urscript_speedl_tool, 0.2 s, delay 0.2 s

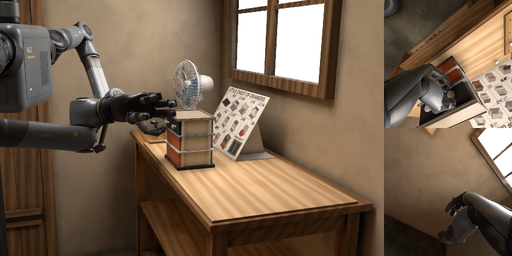R -75 164 917, 52 -12 -84, 83 -15 54, 50, tips 17 14 124, 27 80 125, 6 80 125, -13 40 67. L -117 338 1668, 94 -1 33, -4 -99 9, 24, tips 17 -26 124, 25 -67 124, 6 -67 125, -13 -40 67. Base. Camera 1262, 0 21 98, 100 -1 0

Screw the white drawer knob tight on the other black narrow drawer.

speedl(in_tool([0.000, 0.000, 0.000, 0.00, 0.00, 0.00]), a=5) # right
rq_move(122) # right
set_thumb([0.000, 0.000, 0.000]) # right
set_index([0.000, 0.000, 0.000]) # right
set_middle([0.000, 0.000, 0.000]) # right
set_ring([0.000, 0.000, 0.000]) # right
speedl(in_tool([0.000, -0.005, -0.002, 0.01, -0.01, -1.27]), a=5) # left
rq_move(191) # left
set_thumb([0.000, 0.000, 0.000]) # left
set_index([0.000, 0.000, 0.000]) # left
set_middle([0.000, 0.000, 0.000]) # left
set_ring([0.000, 0.000, 0.000]) # left
set_base([0.000, 0.000, 0.00])
